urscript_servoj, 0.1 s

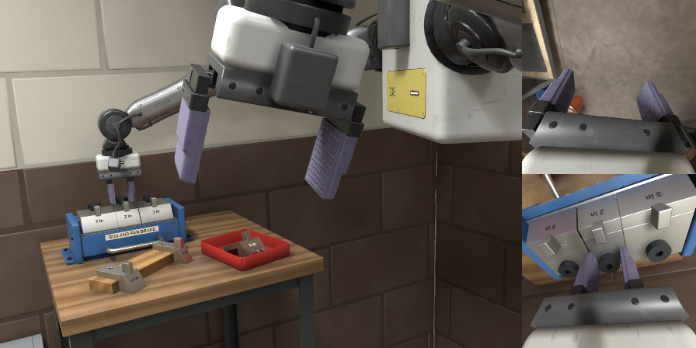R joints 86 36 -111 58 -80 69 -91, 657 -354 117, 0 -1 -100, 93 37 0, 32. L joints -34 72 54 132 91 -95 135, 328 452 310, 28 -16 -95, -93 -30 -23, 94. Torso joints 593. Base. Camera 327 812 371, 0 -98 -18, -100 1 -5
servoj([1.5078, 0.6290, -1.9296, 1.0076, -1.4033, 1.2088, -1.5909]) # right
rq_move(167) # right
servoj([-0.5921, 1.2519, 0.9357, 2.3040, 1.5828, -1.6499, 2.3629]) # left
rq_move(0) # left
set_torso([0.593])
set_base([0.000, 0.000, 0.0000])

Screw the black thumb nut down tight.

servoj([1.5084, 0.6300, -1.9301, 1.0091, -1.4041, 1.2088, -1.5906]) # right
rq_move(205) # right
